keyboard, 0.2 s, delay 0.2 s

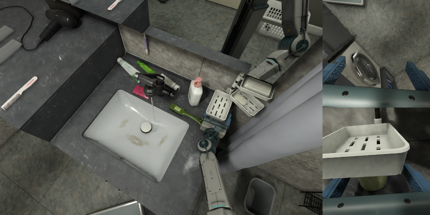R 270 773 350, 44 14 89, 90 0 -44, 98. L -813 440 -21, 0 100 0, -96 0 -26, 110. Camera 824, -2 90 44, 100 2 0

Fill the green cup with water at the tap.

R> d3 f1 w9
